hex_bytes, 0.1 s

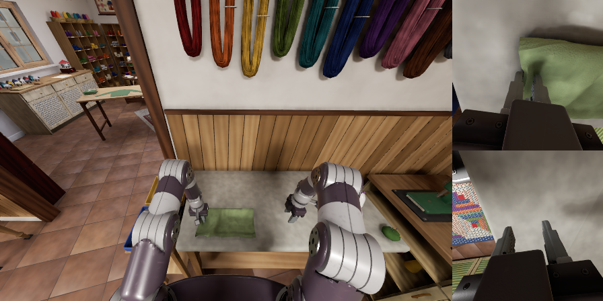R 331 747 392, -6 100 -1, 0 1 100, 46. L -132 843 420, 8 100 -4, 100 -8 -3, 17. Base. Camera 1717, 0 63 78, 100 -1 0

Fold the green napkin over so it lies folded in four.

8008008008008008008317FC8117F57E080A7F5E14800800800
